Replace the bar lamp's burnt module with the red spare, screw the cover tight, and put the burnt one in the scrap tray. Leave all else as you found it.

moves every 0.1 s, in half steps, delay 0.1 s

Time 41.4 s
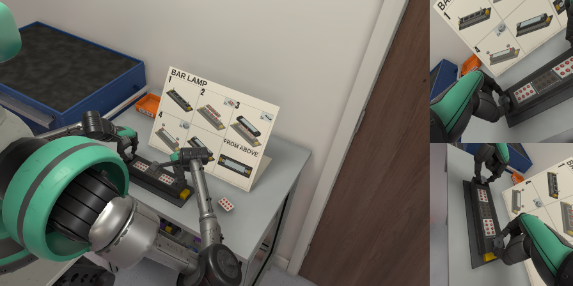C542 R482716445501600501461500592008t517530624i515563625m507545563r490543556l478542551e506668340 L439716470500600500453500412008t515469624i516435625m507455563r490457556l478458551e344683429

Lt502481493i502521492
L499500498t502486496i500516495
Rt500533485 Lt503482494i502519493
Lt503478492i504522491
R499498498500500500500 Lt503477492i504524491
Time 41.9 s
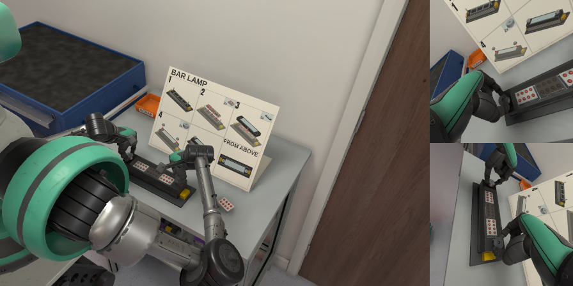C542 R482716445500600500452500588008t517531624i515563625m507545563r490543556l478542551e508666342 L439716470500600500462500408008t516469624i515435625m507455562r490457556l478458551e348684427

hold
hold
hold
Rt499521493i504478492 Lt501486495i503515495
Rt500504499i501496499 Lt500498499i500503499
Rt500499500i500501500 Lt500501500i500499500
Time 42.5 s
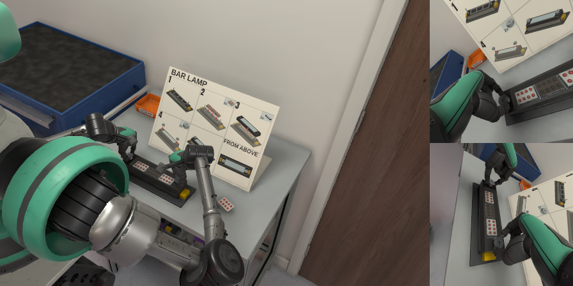C542 R482716445500600500452500588009t516530624i515563626m507545563r490543556l478542551e508666342 L439716470500600500462500408008t516469624i515435625m507455562r490457556l478458551e348684427

Rt500499500i499501500 Lt500501500i500499500
Rt500498500i500501500 Lt500502500i500499500
Rt500498500i500501500 Lt500503500i500499500
Rt500493500i500506499m500499503r500498502l500499502 Lt500507500i500495500m500501503r500502502l500501502
Rt499493500i500507499m500498504r500499504l500499503 Lt500507500i500494500m500501506r500503504l500501503
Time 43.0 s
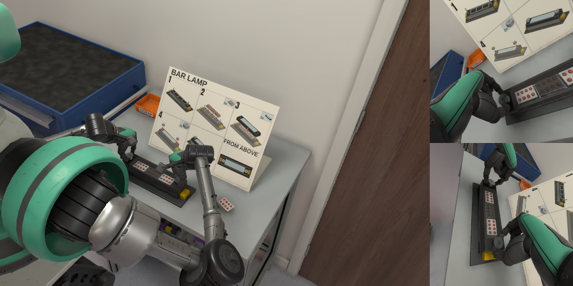C542 R482716445500600500452500588013t516528624i515567626m507545563r490543556l478542551e508666342 L439716470500600500461500408013t516471624i515432625m507455562r490457556l478458551e348684427

Ri500505500m500498507r500497504l501497504 Li500496500m500500507r500502507l501502506
Ri500501500m500500506r500499505l501499505 L500498500i500500501m500500506l501501504
R497500503m500501506r500500504 L501498504i500501500m500500506r500501503l500500503
R490500509r500500504l500500503 L507498515t499501501r500500502l500500502
R488500516501498502500r500500502 L513498523r500500502
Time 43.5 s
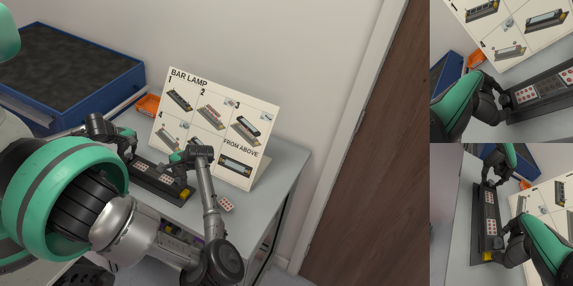C542 R482716445500600500452500588022t515521624i515572625m507543572r490541563l479539557e508666342 L439716470500600500461500408021t516478624i515427626m507456572r490460563l478460557e348684427

R499500523r500500502l500500502 L523498520r500500502
R506500527 L527500515t500499500r500500502l501500501
R501498531t499504500 L526500517t501495499
R493498531 L518498526t502492499
R478500525t499510499m500500501 L506498534t501490499
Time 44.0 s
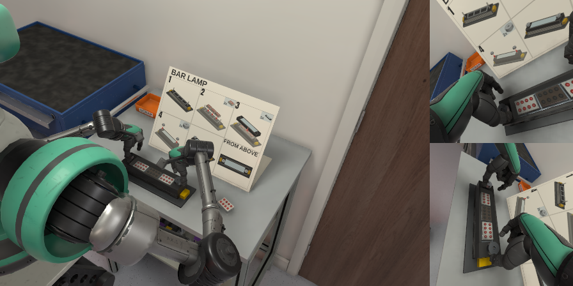C542 R482716450500600500451500587029t515514625i515572625m507544573r490541565l478539560e506667347 L444716474499600500461500408029t515486625i515428625m507456574r490460566l479460559e354684429

R469500516t502512499 L492500534t499489499l500501501
R465498502t505513499 L478500525t497491499
R465498488t509512499 L468500512t495495499
R473500473t511506499 L467498495t496499499
R489502466t509499500 L473498485t496502500
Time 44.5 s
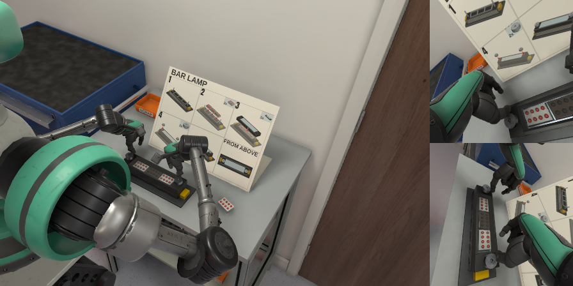C542 R477716453500600501451499587015t510528623i515572625m507544574r490541566l478539560e505669350 L443716480500600500462500408015t517472623i515428625m507456574r490460566l479461560e353683431

R510500470t503496501 L486498475t498505501
R521500479t498494501 L498502471t500507501
R528500489t496493501 L510502472t502508501
R530500501t495493501 L520502477t504509502
R529500514t493494501 L531498484t507508502
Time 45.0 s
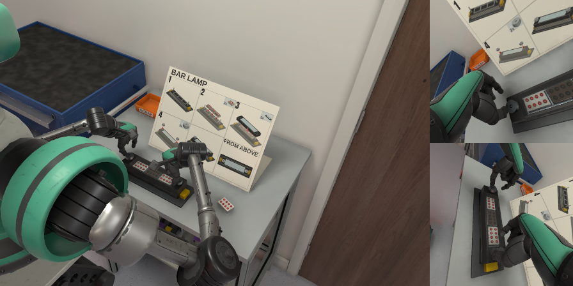C542 R477716447499600500451499587018t520525624i515572625m507544574r490541566l478539560e506668344 L439716476500600500461500408017t508474623i515428625m507456574r490460566l478461560e349684429

R524500524t491497500 L535498498t510503501
R512500532t490502500 L533498511t510498500
R497500532t492506499 L522500525t508494500
R479498527t496508499 L507500531t503493500
R471498513t501507499 L490500530t500494500
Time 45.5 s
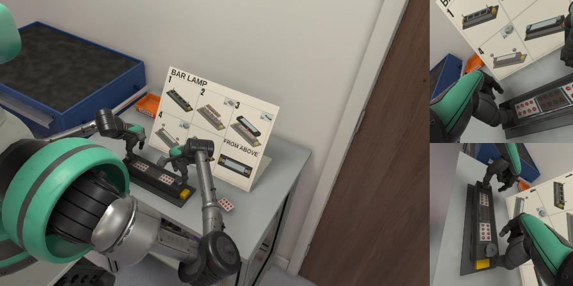C542 R482716452499600500451499587027t510516625i515572625m507544574r490541566l478539560e506668349 L446716475499600500461500408027t519484625i515428625m507456574r490460566l478461560e355684429

R468496497t504506500 L479498519t498496500
R472498483t507504500 L472498511t495497499
R477500473t510501501 L468498497t492499500e467496502
R488500468t513497502 L471500486t491503500
R505500467t510492502 L477502473t492506501
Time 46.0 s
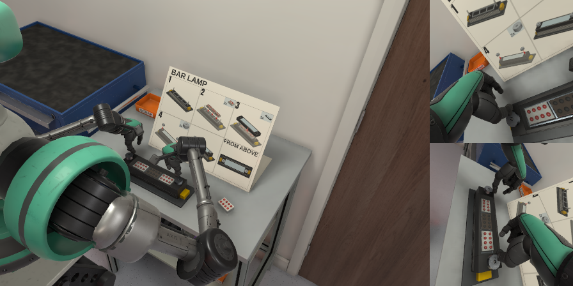C542 R476716452499600501451499587013t509530622i515572625m507544574r490541566l478539560e505669349 L442715480500600500462500408015t521472623i515428625m507456574r490460566l478461560e352683431

R519502473t507489502 L492502467t494510501
R531502484t502488502 L508502466t497512501
R531502499t499491501 L523502472t501512501
R529500512t496494501 L531500484t505509501
R518500524t495497500 L533498498t508503501
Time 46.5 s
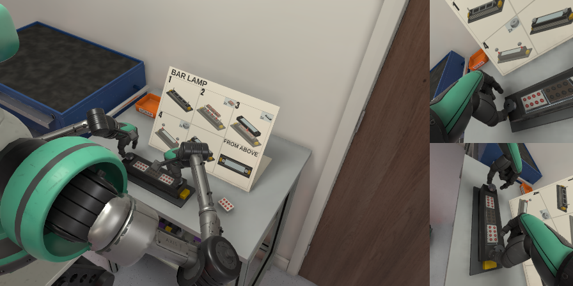C542 R479716447500600500451499587024t521519625i515572625m507544574r490541566l478539560e506667344 L440716474500600500461500408024t507481623i515428625m507456574r490460566l478461560e350684429

R507498529t494501500 L528500510t509498501
R492500528t496504499 L517500522t507494501
R480500523t496509499 L505498530t504490500
R471498515t499512499 L492498530t501491500
R465498502t502514499 L480498525t498489499
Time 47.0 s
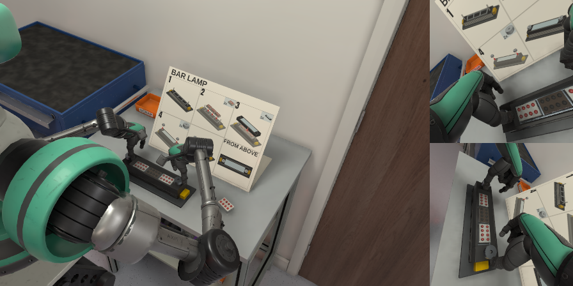C542 R481716452500600500451500587033t512510625i515572625m507544574r490541566l478539560e505668350 L446716476500600500461500408030t519487625i515428625m507456574r490460566l478461560e355684430

R465498490t507515499 L471500515t495491499
R470498478t512514499 L465500502t491494499
R478500469t517511500 L467500487t491500500
R491502463t519503501 L477500473t492504500
R511502467t514494502 L491500465t494507501
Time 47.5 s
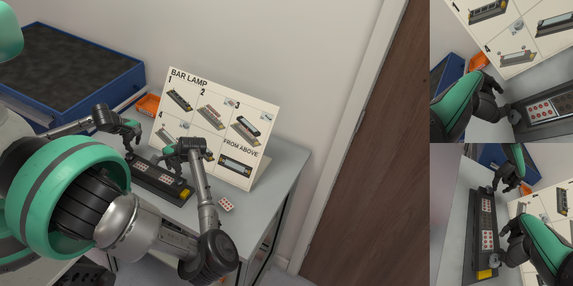C542 R476716451500600501450499587010t510533621i515572625m507544574r490541566l478539560e505668348 L440716480500600500462500408013t517470623i515428625m507456574r490460566l478461560e350683430

R528500483500502500500t505492502 L508502466t497509501
R535500500t497492502 L522502470t501511502
R540500513t493494501 L534502475t505510502
R537500518t489495501 L538500480t509506501
R526500515t488500500 L526500490t511500500
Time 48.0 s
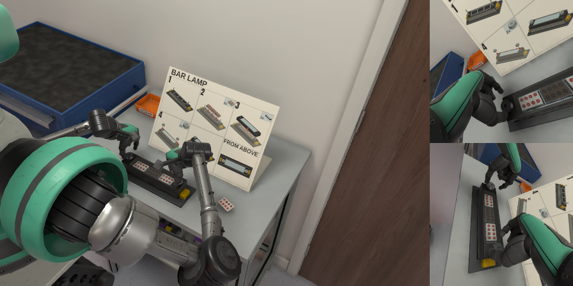C542 R481716447500600500451500587023t525520625i515572625m507544574r490541566l478539560e507667345 L441716473500600500461500408026t506483624i515428625m507456574r490460566l478461560e351684428

Rt493502499 Lt505497500
Rt499501500 Lt501496500
Rt502501500
hold
hold
